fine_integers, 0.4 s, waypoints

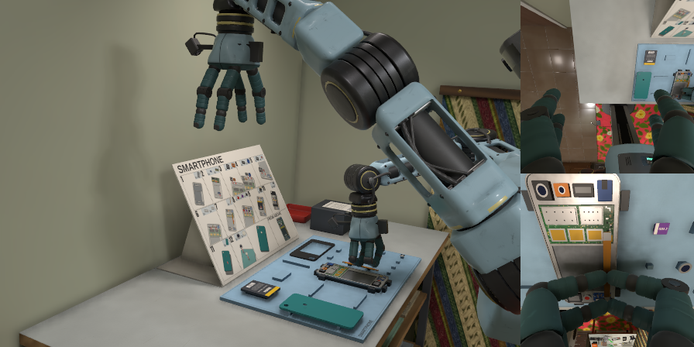R 389 -279 33, -16 0 -99, 1 -100 0, 0, tips 19 -7 109, 19 7 110, -19 6 109, -19 -6 108. L 521 152 410, 0 0 -100, 0 -100 0, 112, tips 19 66 131, 19 -66 131, -19 -66 131, -19 66 131. Base. Camera 80 869 497, 46 -86 -21, -88 -48 5
38925,-27946,3261,31289,82,-2485,0,1855,-714,10915,1857,694,10951,-1857,626,10855,-1857,-592,10828,52147,15163,41043,-31410,-2,52,11170,1857,6608,13105,1857,-6611,13103,-1857,-6610,13103,-1857,6611,13102,0,0,0

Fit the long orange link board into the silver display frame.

38230,-28049,3058,31265,71,-2682,86,1854,-491,10743,1857,208,10544,-1857,305,10628,-1857,-236,10585,52138,15211,41034,-31417,-4,24,11170,1857,6608,13105,1857,-6611,13103,-1857,-6610,13103,-1857,6611,13102,16,0,-1
